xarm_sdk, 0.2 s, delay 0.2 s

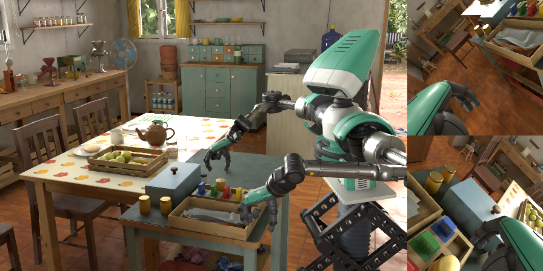R 492 -187 938, 1 -1 -100, 98 -18 1, 52, tips 15 13 124, 23 80 125, 6 80 125, -10 40 66, -21 39 59. L 412 417 1003, 0 -1 -100, -78 63 0, 57, tips 15 -11 124, 24 -83 125, 6 -83 125, -10 -40 66, -22 -39 59. Base. Camera 590 1484 1594, -2 -96 -29, -100 3 -2
right.set_servo_cartesian([491.6, -187.1, 938.2, 179.3, 0.4, 79.9])
right.set_gripper_position(456)
right.move_thumb(15.0, 13.3, 124.4)
right.move_index(23.3, 79.9, 125.5)
right.move_middle(6.0, 79.8, 125.5)
right.move_ring(-9.8, 39.9, 65.8)
right.move_little(-21.1, 38.6, 59.2)
left.set_servo_cartesian([412.2, 416.6, 1003.0, -179.9, -0.5, -128.7])
left.set_gripper_position(502)
left.move_thumb(14.6, -11.0, 124.3)
left.move_index(23.8, -82.6, 125.3)
left.move_middle(6.4, -82.9, 125.4)
left.move_ring(-9.8, -40.0, 66.1)
left.move_little(-21.6, -38.7, 59.2)
base.move(0.0, 0.0, 0.0)

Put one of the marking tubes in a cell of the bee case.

right.set_servo_cartesian([504.1, -216.0, 945.2, 179.8, 0.2, 95.7])
right.set_gripper_position(411)
right.move_thumb(15.1, 15.8, 124.4)
right.move_index(23.3, 78.3, 125.5)
right.move_middle(6.0, 77.8, 125.5)
right.move_ring(-9.8, 39.8, 65.8)
right.move_little(-20.8, 38.6, 59.3)
left.set_servo_cartesian([412.4, 416.8, 1002.8, -179.9, -0.5, -128.7])
left.set_gripper_position(505)
left.move_thumb(14.8, -11.5, 124.3)
left.move_index(23.8, -82.8, 125.3)
left.move_middle(6.4, -83.1, 125.4)
left.move_ring(-9.9, -40.1, 65.7)
left.move_little(-21.1, -38.8, 58.5)
base.move(0.0, -0.1, 0.0)
